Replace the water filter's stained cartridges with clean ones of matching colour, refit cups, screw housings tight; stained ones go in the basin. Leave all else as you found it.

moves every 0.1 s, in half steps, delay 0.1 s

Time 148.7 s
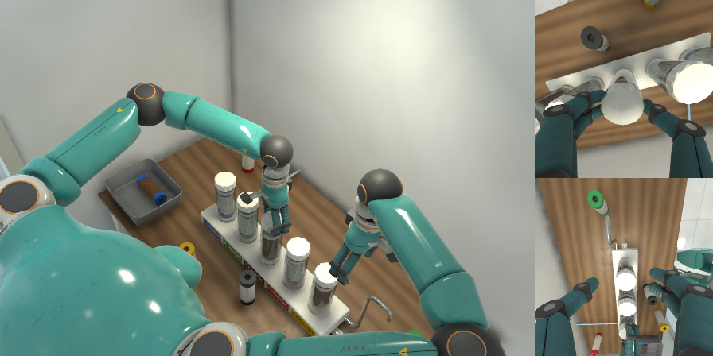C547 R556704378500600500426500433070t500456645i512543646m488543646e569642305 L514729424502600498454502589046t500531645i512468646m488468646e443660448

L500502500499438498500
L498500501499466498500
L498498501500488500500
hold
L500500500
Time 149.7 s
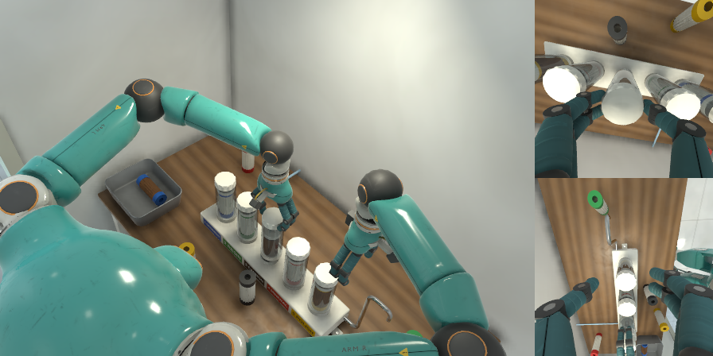C547 R556704378500600500426500433070t500456645i512543646m488543646e569642305 L514724424502600499424502565047t500532645i512468646m488468646e443657448

L500426500
L500426500
L502426499
L500426497
L496428498500508500500
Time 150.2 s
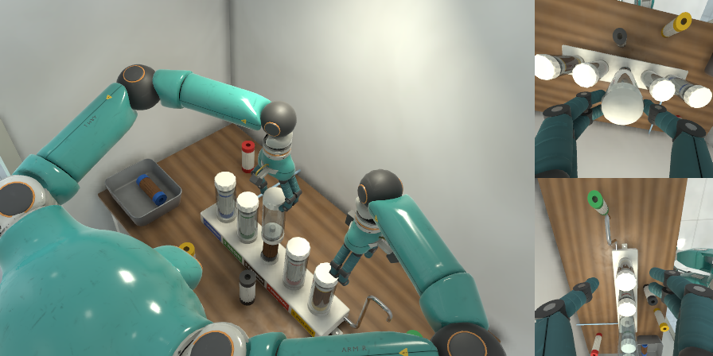C547 R556704378500600500426500433070t500456645i512543646m488543646e569642305 L514704424502600499424502565047t500532645i512468646m488468646e441647446

R498500501 L489436498500516500500
R490504510 L475458496500522500500
R479508523e499492528 L460480493501530502500
R461514544 L442492498501542502500
R444520562 L429498505500548500500
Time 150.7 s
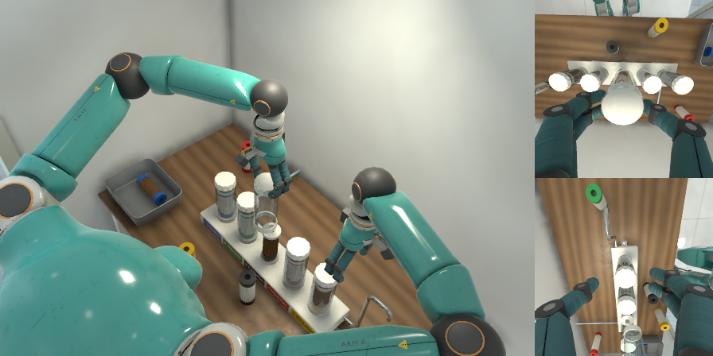C547 R553706382500600500426500433070t500456645i512543646m488543646e569641308 L507693423501600499439502580047t500532645i512468646m488468646e437640447

R434526572 L437504509498542501500
R430528577 L454512509500534503500
R429530580 L464532509501536502500
R428528578 L464554512501546502500
R428528578e465510598 L456572518498558501500
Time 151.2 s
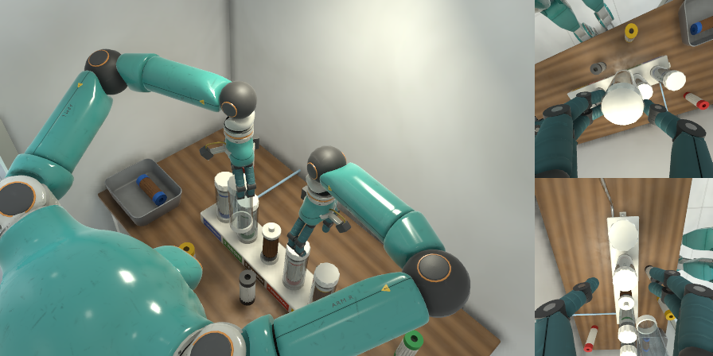C547 R534713402500600500426500433070t500456645i512543646m488543646e567643333 L493697425501600499475501597047t500532645i512468646m488468646e424643454

R428528578e457510594 L449584522498566501500
R432526573 L448590524500568503500
R439522565 L449586522500570503500
R456520548 L451590521498570501500
R474512529 L455588523498570501500
